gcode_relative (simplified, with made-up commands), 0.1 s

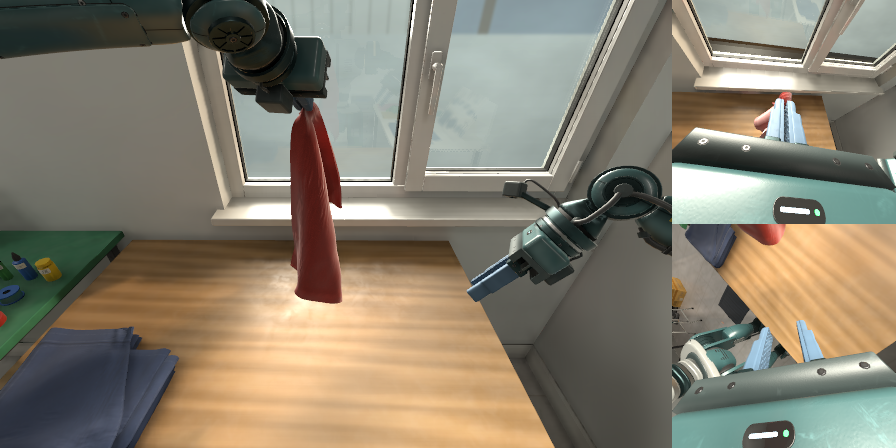R 438 -224 1072, 4 58 -81, 78 -53 -34, 36. L 572 49 1318, 82 -19 -54, -22 -97 0, 3. Base. Head 0 34. Camera 118 0 1412, 82 0 -57, 0 -100 0

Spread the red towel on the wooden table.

T1 G91 G1 X5.4 Y6.8 Z0.7 A2.2 B-1.8 C1.9 S35.5
T2 G91 G1 X-4.2 Y1.3 Z0.2 A-0.1 B-0.1 C-0.4 S0.0
